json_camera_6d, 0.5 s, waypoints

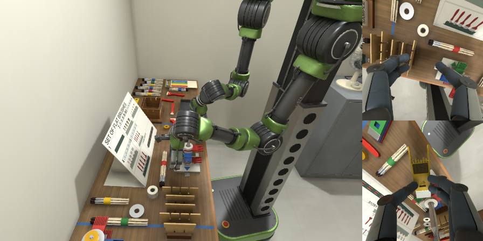R 78 27 1051, -4 81 59, 83 35 -42, 19, tips 0 -18 145, 12 18 147, -12 18 147. L -35 160 821, -18 83 52, -16 -55 82, 53, tips 0 35 145, 12 -34 147, -12 -35 146. Base. Camera 808, 4 -81 -59
{"right": {"position": [0.078, 0.027, 1.051], "rotation": [0.550, -0.471, 0.690, 0.834, 0.352, -0.425], "gripper": 0.019, "thumb": [0.000, -0.018, 0.145], "index": [0.012, 0.018, 0.147], "middle": [-0.012, 0.018, 0.147]}, "left": {"position": [-0.035, 0.160, 0.821], "rotation": [-0.970, -0.066, -0.233, -0.160, -0.551, 0.819], "gripper": 0.053, "thumb": [0.000, 0.035, 0.145], "index": [0.012, -0.034, 0.147], "middle": [-0.012, -0.035, 0.146]}, "base": [0.000, 0.000, 0.000]}

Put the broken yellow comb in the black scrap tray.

{"right": {"position": [0.078, 0.026, 1.052], "rotation": [0.549, -0.470, 0.691, 0.835, 0.351, -0.425], "gripper": 0.004, "thumb": [0.000, -0.003, 0.139], "index": [0.012, 0.005, 0.142], "middle": [-0.012, 0.005, 0.142]}, "left": {"position": [-0.035, 0.159, 0.820], "rotation": [-0.970, -0.066, -0.233, -0.159, -0.550, 0.820], "gripper": 0.053, "thumb": [0.000, 0.035, 0.145], "index": [0.012, -0.035, 0.147], "middle": [-0.012, -0.035, 0.146]}, "base": [0.000, -0.072, -0.047]}
